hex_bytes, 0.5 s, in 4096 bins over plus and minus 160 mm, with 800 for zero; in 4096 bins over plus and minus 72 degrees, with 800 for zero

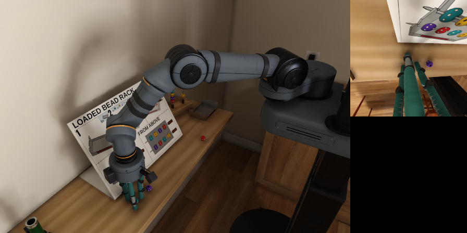R -151 707 535, 0 100 0, -18 0 98, 36. Base. Camera 724, -1 57 82, 100 2 0

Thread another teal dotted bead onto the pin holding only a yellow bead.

800800800800800800E2D800800800
